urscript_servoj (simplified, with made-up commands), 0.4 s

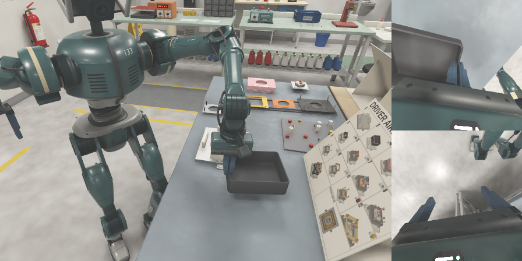R joints 40 115 -20 132 -60 94 -161, 250 -379 235, 0 0 -100, -18 98 0, 110. L joints 109 18 -125 69 -61 71 1, 569 134 99, 0 -1 -100, -63 -78 1, 4. Torso joints 381. Base. Camera 941 -276 604, -66 51 -56, 61 79 1
right: servoj([0.7046, 2.0121, -0.3479, 2.3011, -1.0533, 1.6363, -2.8054])
right: rq_move(0)
left: servoj([1.9036, 0.3118, -2.1851, 1.1969, -1.0575, 1.2390, 0.0185])
left: rq_move(247)
set_torso([0.381])
set_base([0.000, 0.000, 0.0000])

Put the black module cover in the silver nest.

right: servoj([0.7053, 2.0123, -0.3462, 2.3005, -1.0520, 1.6379, -2.8055])
left: servoj([2.0242, 0.5554, -2.1990, 1.5420, -1.1501, 1.2167, 0.7958])
left: rq_move(255)
set_base([0.000, 0.000, 0.0002])
